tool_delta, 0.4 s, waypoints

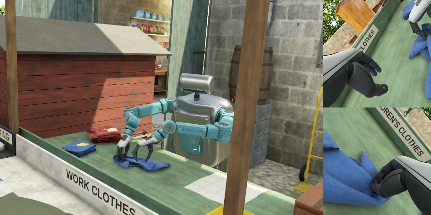R -178 695 1807, 2 100 3, -52 3 -85, 0, tips 15 43 122, 19 57 125, 4 54 124. L -64 616 1614, -14 99 -2, 98 14 16, 34, tips 15 -22 124, 21 -71 126, 4 -71 125. Base. Camera 718, 1 20 98, 100 -6 0

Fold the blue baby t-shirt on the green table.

R500498483t503521490i500482492m500495498 L500500500500500500501t500500500i500500500m500499500
